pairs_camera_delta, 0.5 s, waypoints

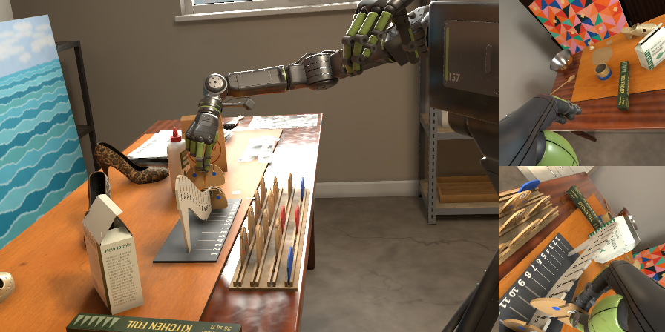R -120 1 1546, -14 96 26, -14 24 -96, 0, tips 15 37 125, 23 50 126, 6 53 124, -10 43 56, -22 42 51. L 203 -161 897, 8 95 31, 92 -19 34, 96, tips 15 12 123, 21 -106 124, 4 -106 125, -13 -107 122, -28 -104 102. Base. Camera 625, -8 -95 -31

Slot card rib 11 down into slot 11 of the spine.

R: position x=+1 y=+19 z=+3 rotation rx=+2.2 ry=+7.8 rz=+1.8 thumb thumb_x=+3 thumb_y=+13 thumb_z=-4 index index_x=-1 index_y=-1 index_z=-1 middle middle_x=+0 middle_y=-5 middle_z=-2 ring ring_x=+0 ring_y=+0 ring_z=+0 little little_x=+1 little_y=+0 little_z=+1 | L: position x=+0 y=+0 z=+0 rotation rx=+0.1 ry=+0.0 rz=+0.0 | base forward=+0 left=+0 turn_left=+0.0
